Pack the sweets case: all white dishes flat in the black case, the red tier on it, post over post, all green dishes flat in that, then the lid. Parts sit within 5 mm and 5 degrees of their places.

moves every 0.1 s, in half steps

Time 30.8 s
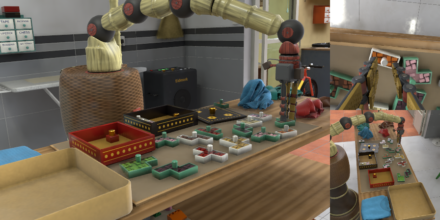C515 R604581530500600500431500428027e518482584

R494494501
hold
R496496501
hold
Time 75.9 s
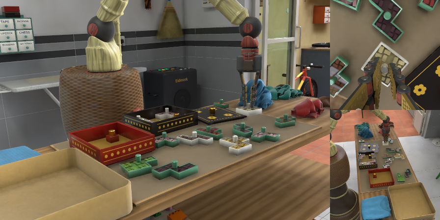C515 R579576566500600500406500533013e504442603

R439456512
R410468517500496500500
R384484524500496500500
R369494529500494502500
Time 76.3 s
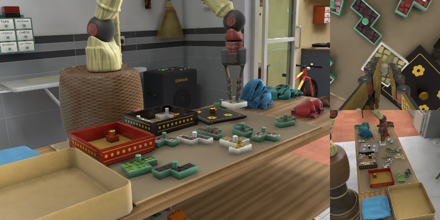C515 R563570569501600499405501531013e493430606

R363496530502494502500
R361496531502494502500
R361496531500494502500
R361496531501494504500
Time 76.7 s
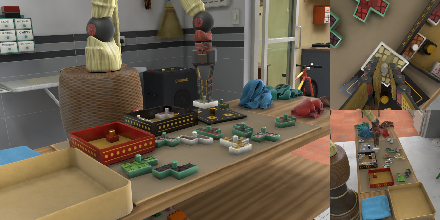C515 R535570576501600499404502527013e478419610

R361496531501494504500
R361496531500494502500
R361496531500494502500
R367496529500494502500
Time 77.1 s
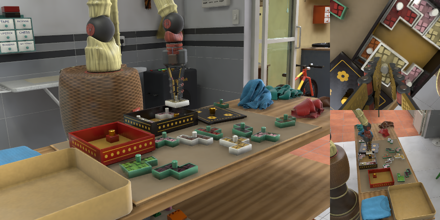C515 R506570582501600499403501523013e462411615

R379498525501494504500
R406506520
R434518515500498502500
R463534507500498502500
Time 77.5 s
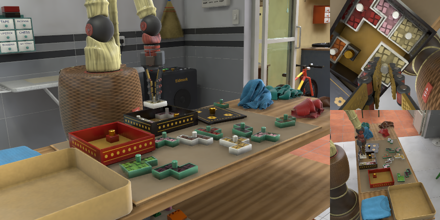C515 R486572587501600500402501520013e453409617

R482546503
R496544501
R498528500
R496510501
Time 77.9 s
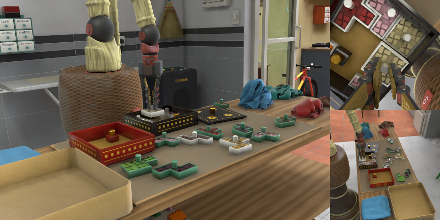C515 R485581587499600500402499519013e458414611

R496500501
hold
hold
hold
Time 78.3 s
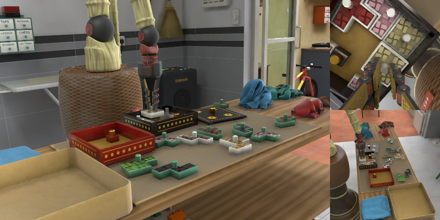C515 R484581587500600500402500519013e458414611

hold
hold
R500498502
hold
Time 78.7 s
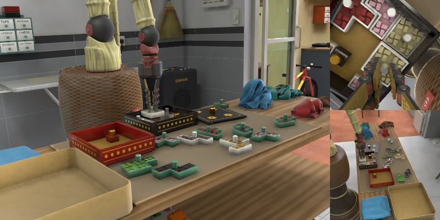C515 R485581587500600500402500519013e458414611

hold
hold
R498498498
R498502498
R498504500
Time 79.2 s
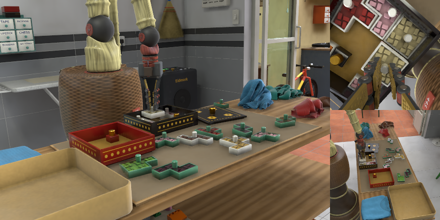C515 R485582587500600500402500519013e459415611

R498506502
R498508500
R498510500
R498512502
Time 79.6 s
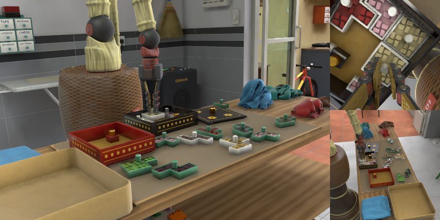C515 R485584587500600500402500519013e460416609

R496512503
R496510503
R498508502
R498506502
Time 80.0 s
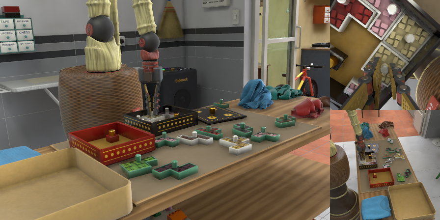C515 R484587587500600500402500519013e462418608

R498504500
hold
R498498500
hold
hold
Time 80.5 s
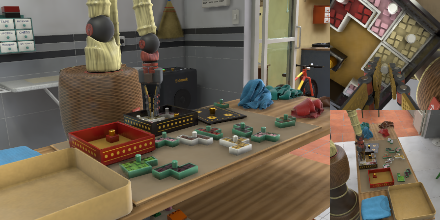C515 R484588587500600500402500519013e463419607

hold
R498498500500500500510
R498498500500500500506
hold
hold
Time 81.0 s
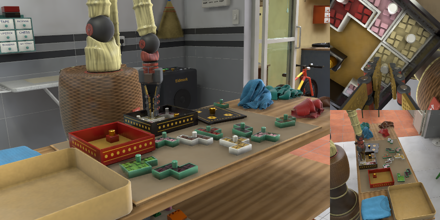C515 R484588587500600500402500519016e463419607

hold
hold
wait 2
R498484500
R498470500500500500508
